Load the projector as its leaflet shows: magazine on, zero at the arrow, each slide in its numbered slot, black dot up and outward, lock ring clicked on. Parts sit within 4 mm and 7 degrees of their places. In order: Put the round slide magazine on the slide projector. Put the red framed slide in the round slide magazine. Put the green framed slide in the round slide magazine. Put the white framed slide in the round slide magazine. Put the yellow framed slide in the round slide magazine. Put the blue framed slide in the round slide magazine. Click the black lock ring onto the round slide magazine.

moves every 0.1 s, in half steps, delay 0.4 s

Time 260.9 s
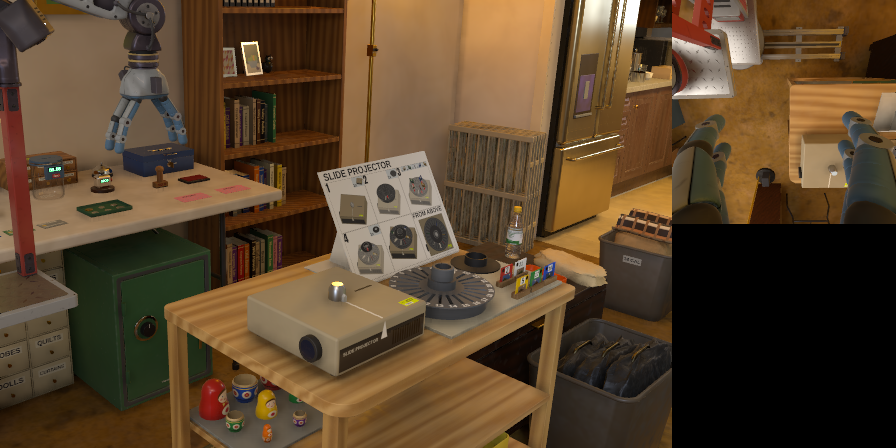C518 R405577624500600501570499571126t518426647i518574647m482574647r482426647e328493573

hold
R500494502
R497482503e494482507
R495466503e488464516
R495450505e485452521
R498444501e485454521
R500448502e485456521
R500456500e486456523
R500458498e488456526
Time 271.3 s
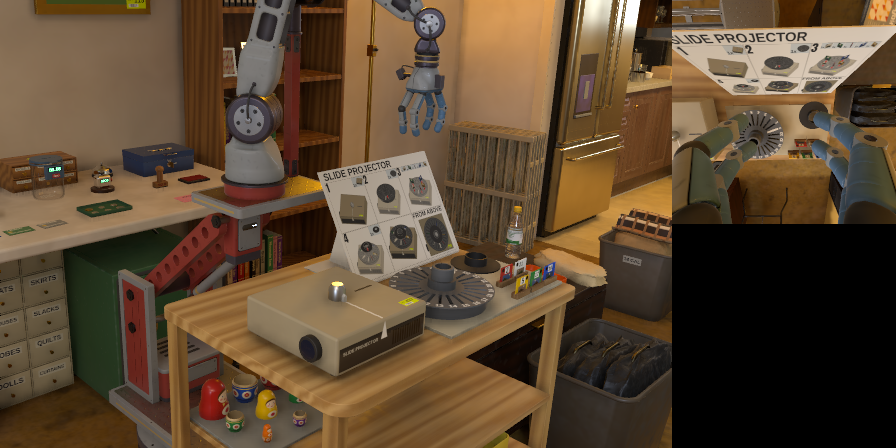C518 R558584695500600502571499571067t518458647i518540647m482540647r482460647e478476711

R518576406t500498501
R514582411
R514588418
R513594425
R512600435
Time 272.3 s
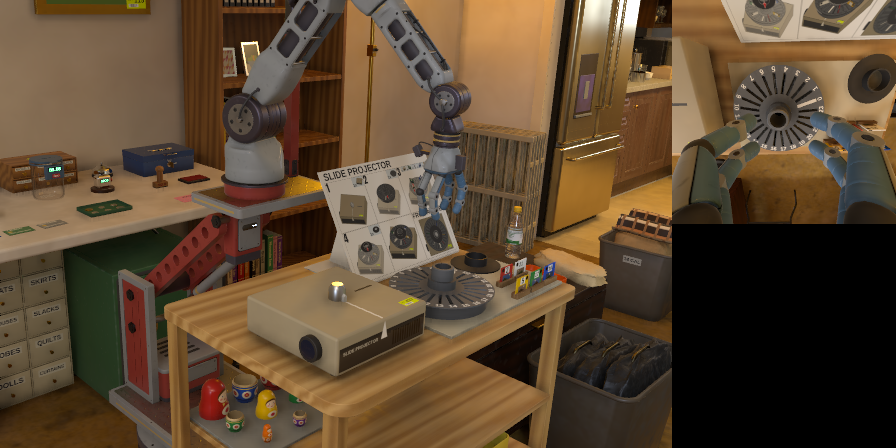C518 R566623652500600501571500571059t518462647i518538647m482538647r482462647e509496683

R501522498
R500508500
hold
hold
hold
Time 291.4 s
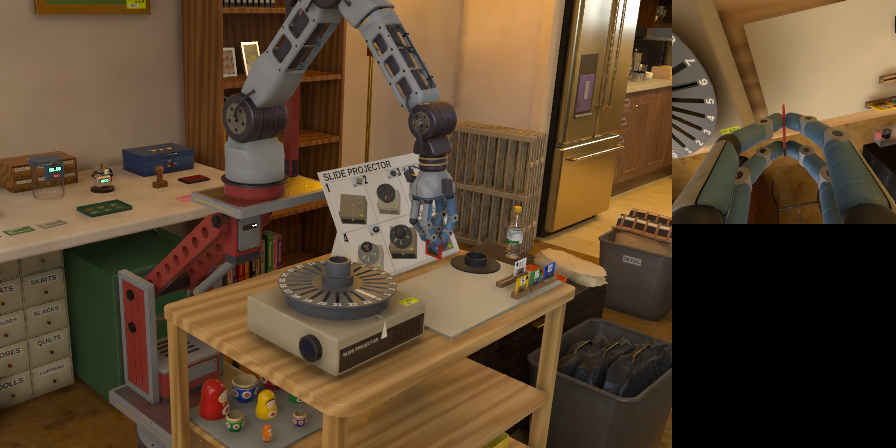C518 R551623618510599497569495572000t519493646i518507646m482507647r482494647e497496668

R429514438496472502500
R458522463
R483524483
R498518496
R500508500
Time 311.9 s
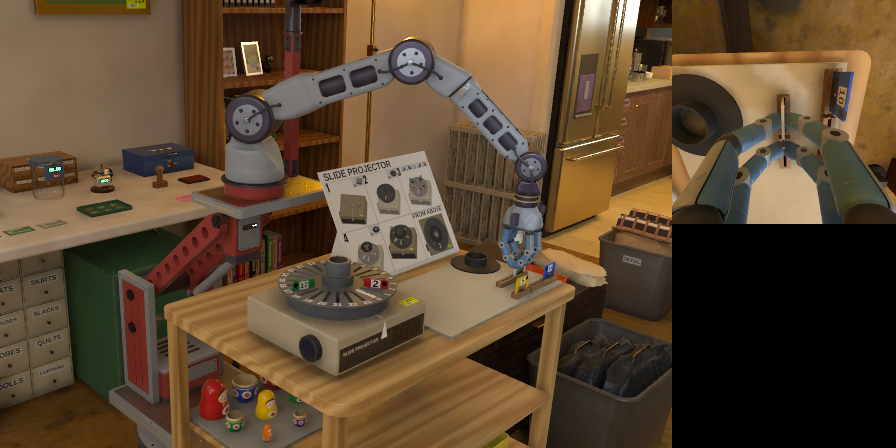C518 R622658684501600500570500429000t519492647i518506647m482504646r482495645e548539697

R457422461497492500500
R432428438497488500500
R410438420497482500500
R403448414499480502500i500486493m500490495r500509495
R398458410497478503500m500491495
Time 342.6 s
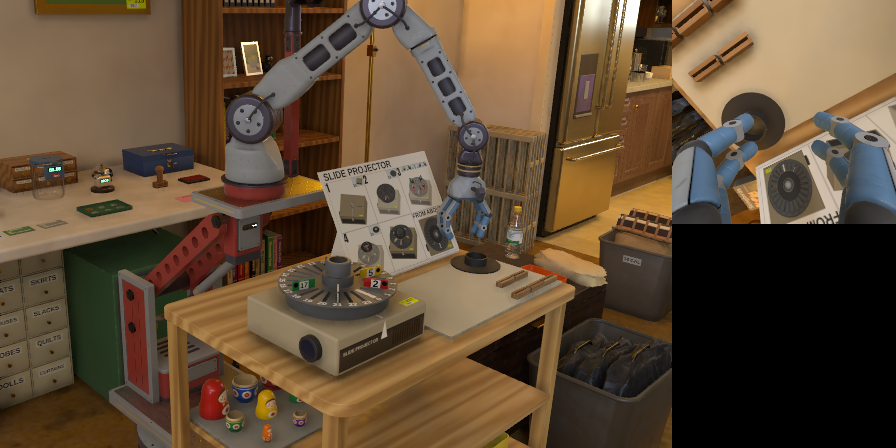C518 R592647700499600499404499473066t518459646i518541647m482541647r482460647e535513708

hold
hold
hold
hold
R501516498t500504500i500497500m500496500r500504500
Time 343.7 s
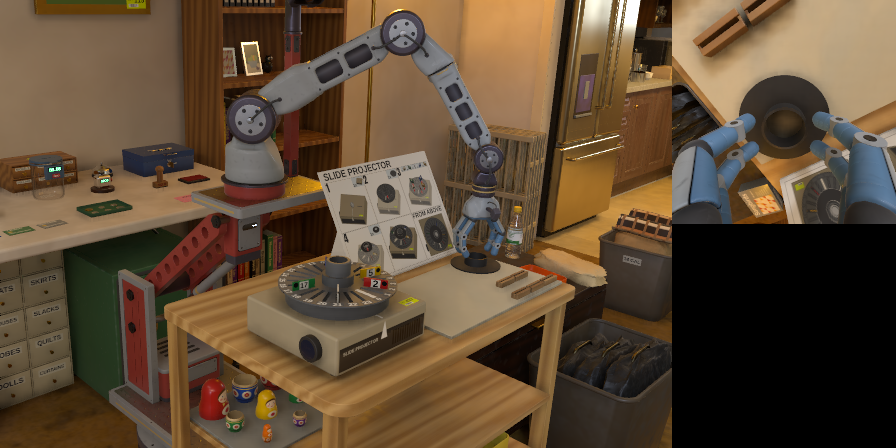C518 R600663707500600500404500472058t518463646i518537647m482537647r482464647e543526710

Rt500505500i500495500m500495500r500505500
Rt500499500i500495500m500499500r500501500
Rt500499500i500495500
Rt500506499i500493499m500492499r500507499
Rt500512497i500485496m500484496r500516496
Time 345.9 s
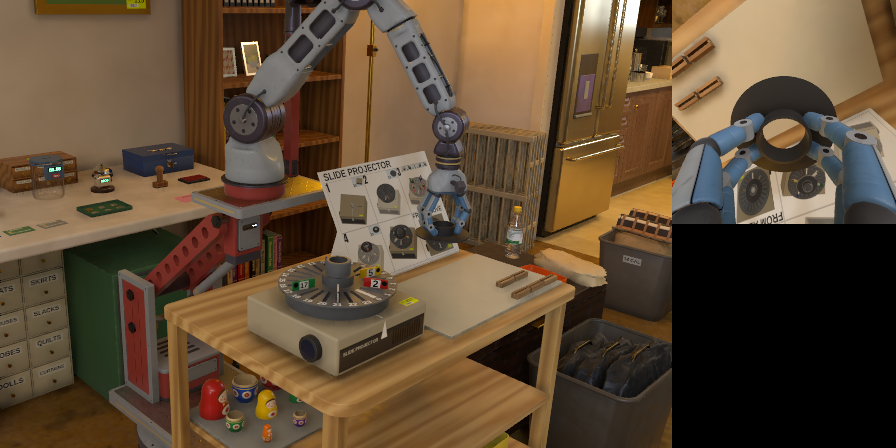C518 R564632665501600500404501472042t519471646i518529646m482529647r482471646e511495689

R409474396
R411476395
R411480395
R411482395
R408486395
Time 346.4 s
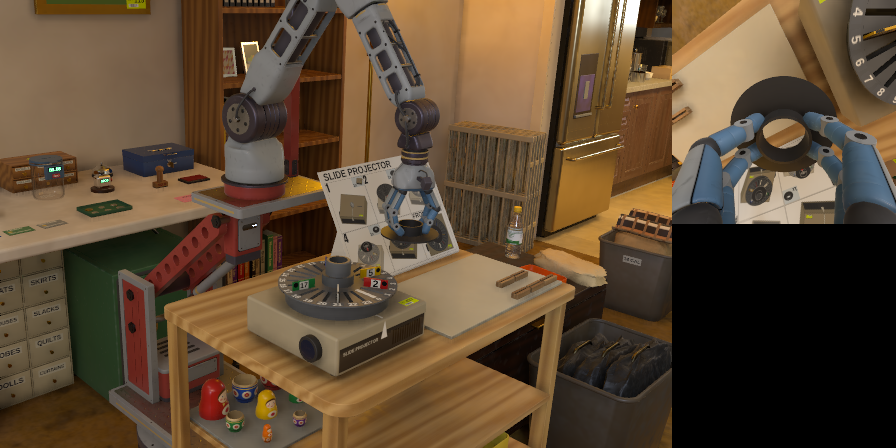C518 R541624639501600500404501472042t519471646i518529646m482529647r482471646e494489678

R409492396
R417498405
R432506420
R455514447
R478520474
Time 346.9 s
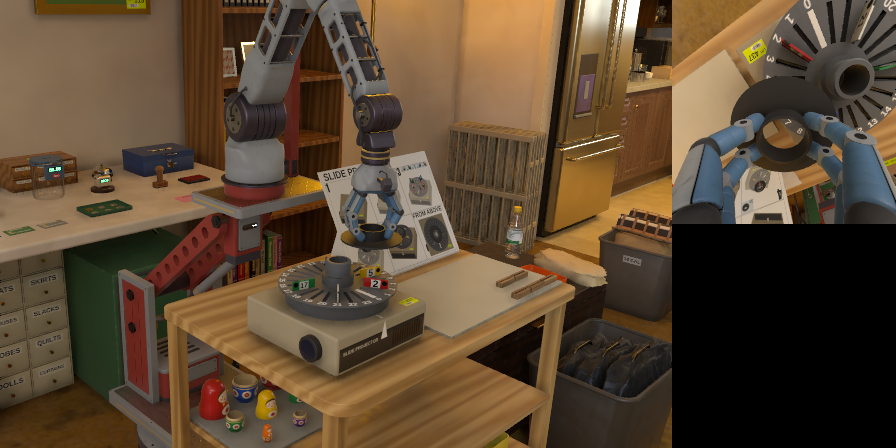C518 R517620611501600500404501472042t519471646i518529646m482529647r482471646e482490667

R492514491
hold
hold
hold
hold
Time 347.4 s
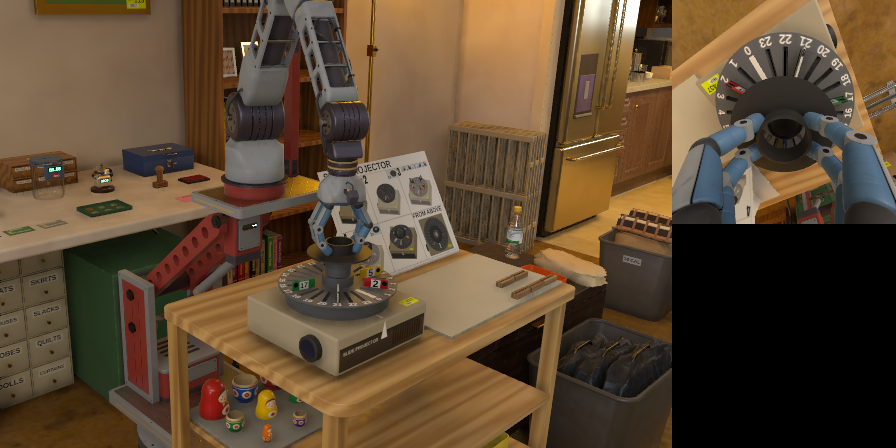C518 R507623599501600500404500472042t519471646i518529646m482529647r482471646e478494659

R502506501
R503512500
R503516500502500501500
R503516500
R500522500
R500526500
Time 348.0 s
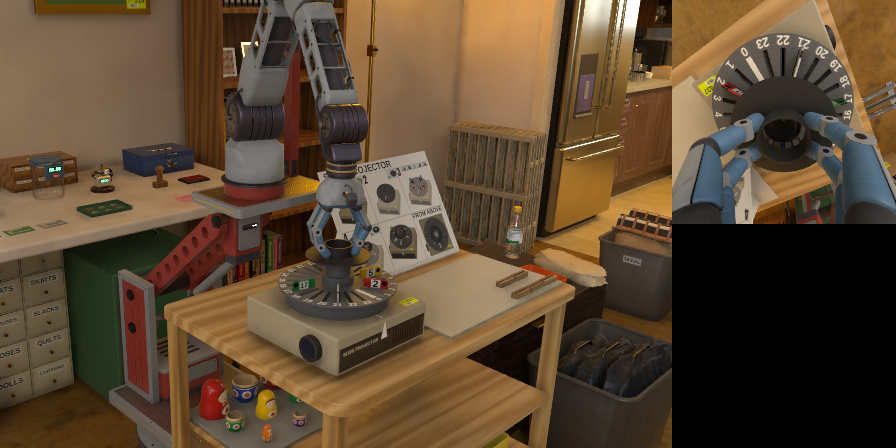C518 R507624599500600499404500472042t519471646i518529646m482529647r482471646e478494658

R500528500
R500526500
R500526500
R500524500
R500522500
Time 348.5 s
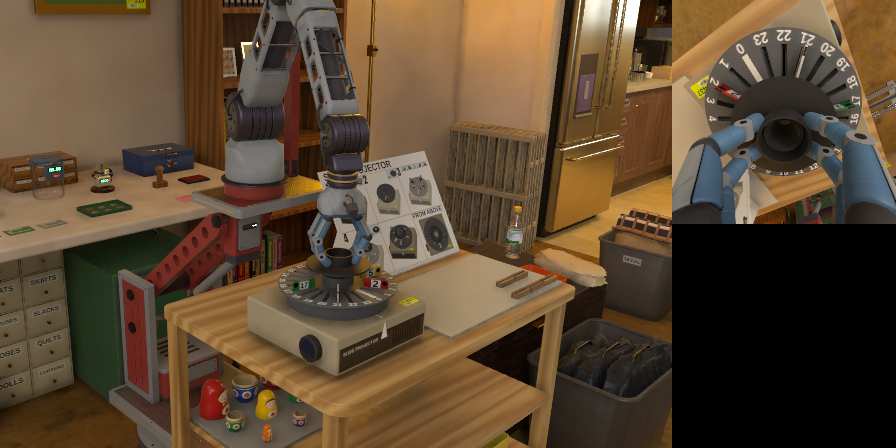C518 R507629599500600500404500472042t519471646i518529646m482529646r482471646e480497655

R500526500
R500526500
hold
hold
R500514500
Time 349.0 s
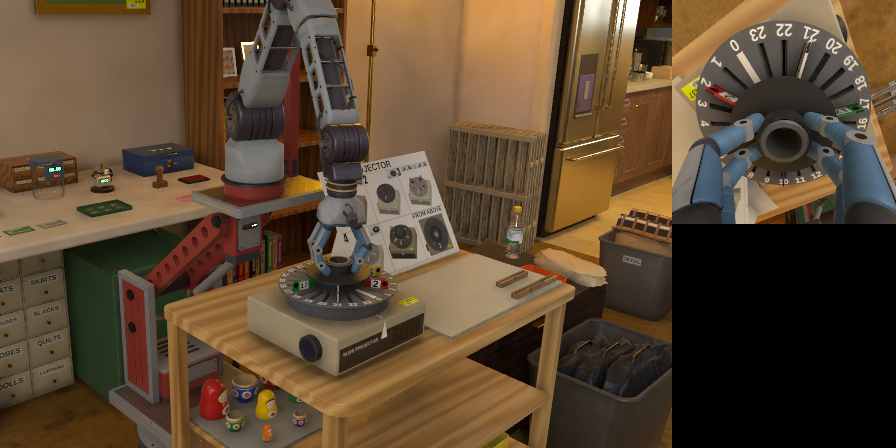C518 R507633599500600500404500472041t519471646i518529646m482529646r482471646e481498654

R500504500
R500500500
R500496500
hold
hold
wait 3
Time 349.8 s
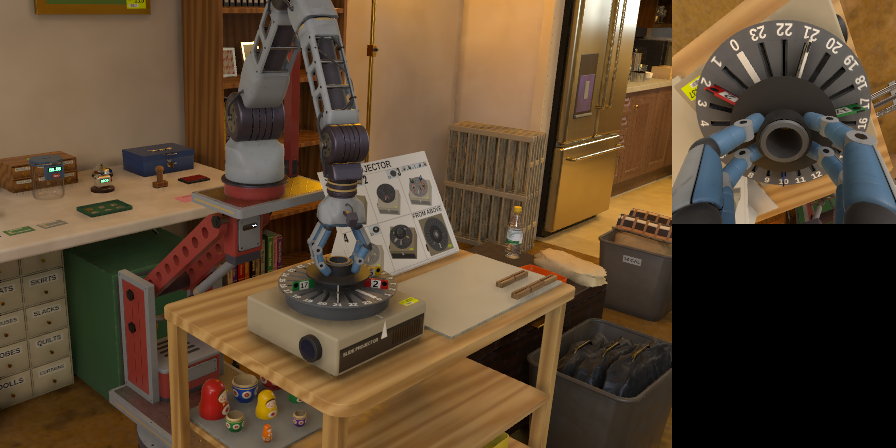C518 R507632599500600500404500472042t519471646i518529646m482530646r482470646e481498654

R500498500t500507499i500490498m500490498r500510498
R500502500t500501500i500499500m500499500r500501500
Rt500499500i500501500m500501500r500499500
hold
Rt500499500i500501500m500501500
Ri500501500r500499500
Rt500495500i500505500m500505500r500495500
R500500500t500490500i500510500m500509500r500490500
R500486500t499488500i500513500m500511500r500487500
R500466500t499494500i500511500m500506500
R498436506i500503500r500498500
R493414515t500501500i500499500r500502500
R483404533i500497500
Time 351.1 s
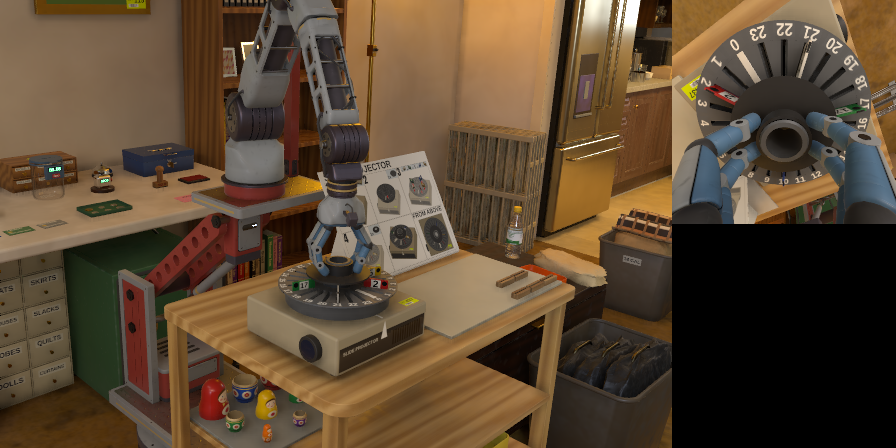C518 R507632599500600500404500472058t519462647i518537646m482537647r482463646e481498654

R477410546
R480432543
R487458528
R494482513
hold
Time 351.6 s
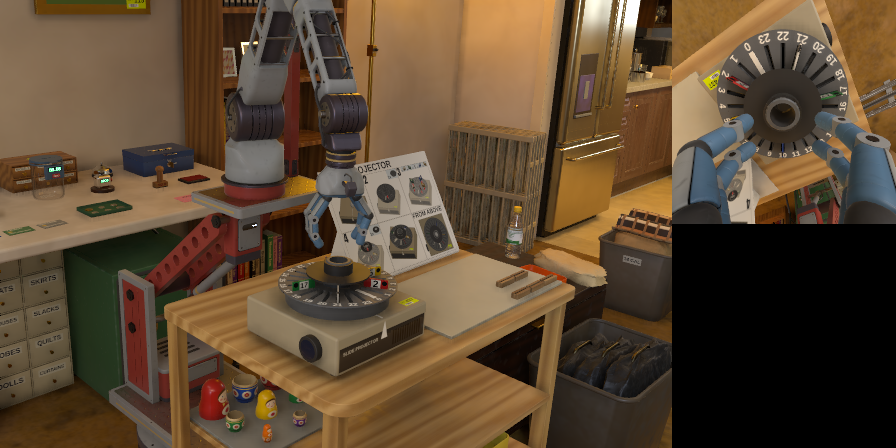C518 R504611605500600500404500472067t518459647i518541646m482541647r482458646e474486669

hold
hold
hold
hold
hold
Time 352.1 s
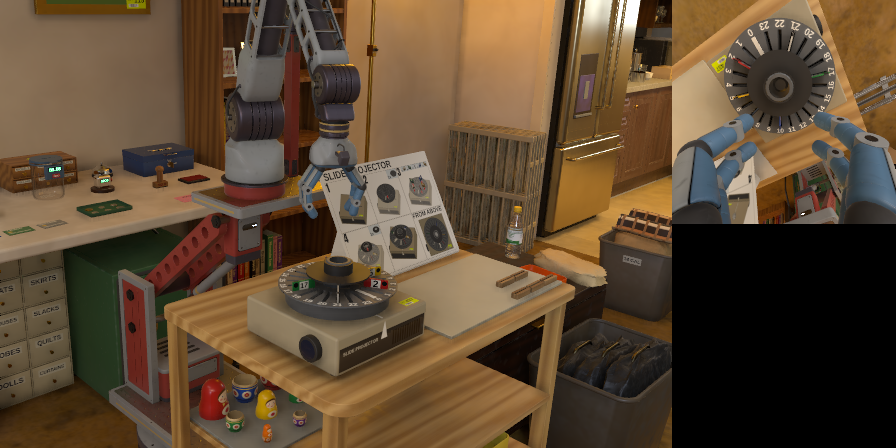C518 R503606609500600500404500472066t518459647i518541646m482541647r482458646e471483674

hold
hold
hold
hold
hold
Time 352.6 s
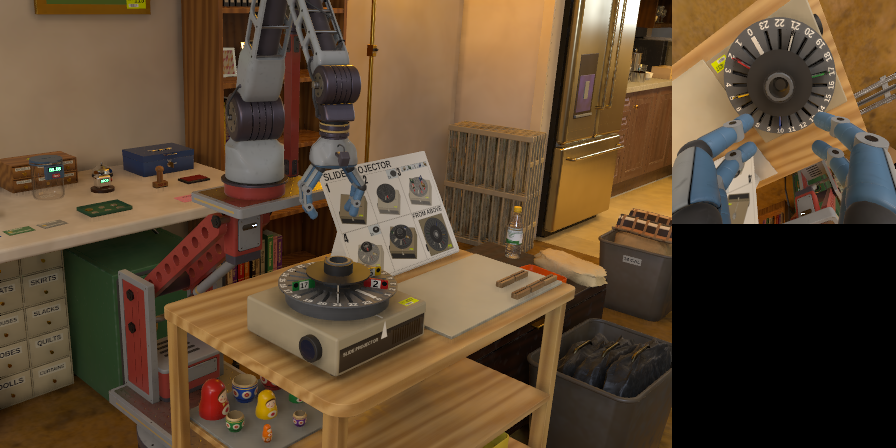C518 R503606609500600500404500472066t518459647i518541646m482541647r482458646e471483674

hold
hold
hold
hold
hold
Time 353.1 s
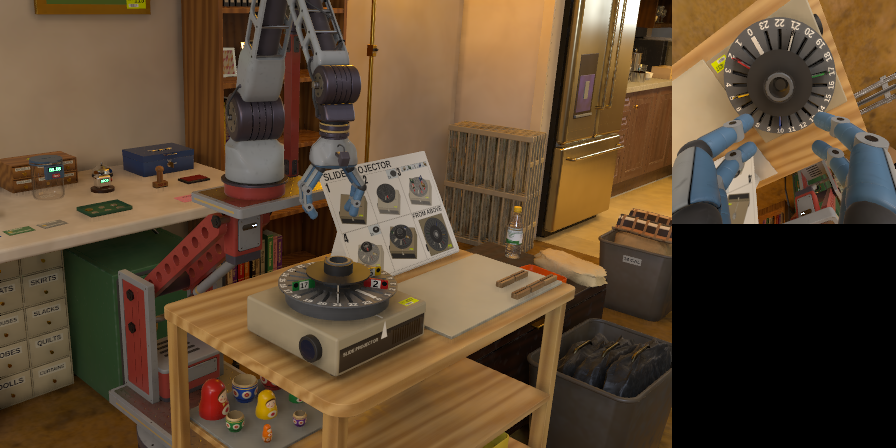C518 R503606609500600500404500472066t518459647i518541646m482541647r482458646e471483674

done
